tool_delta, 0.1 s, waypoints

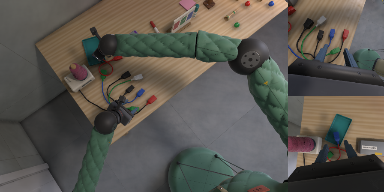R -224 863 423, -42 85 30, 58 0 81, 50. L -66 888 146, 39 80 45, 75 0 -66, 51. Camera 1007, 0 98 21, 100 0 0

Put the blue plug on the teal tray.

done
